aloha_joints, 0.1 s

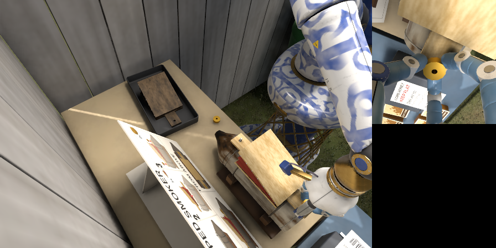R joints 5 49 65 102 -50 63 -102, 419 297 156, 0 0 -100, -100 1 0, 19, tips 0 -17 146, 16 9 146, -15 9 147. Torso joints 545. Base. Camera 731 278 719, -29 -47 -83, -85 53 -1
[0.089, 0.862, 1.132, 1.779, -0.875, 1.100, -1.780, 0.14, 0.000, -0.017, 0.146, 0.016, 0.009, 0.146, -0.015, 0.009, 0.147, 0.545, 0.000, 0.000, 0.000]

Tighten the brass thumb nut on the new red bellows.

[0.044, 0.792, 1.042, 1.784, -0.787, 1.042, -1.354, 0.03, 0.000, 0.002, 0.137, -0.008, -0.005, 0.131, 0.007, -0.004, 0.132, 0.544, 0.000, 0.000, 0.000]
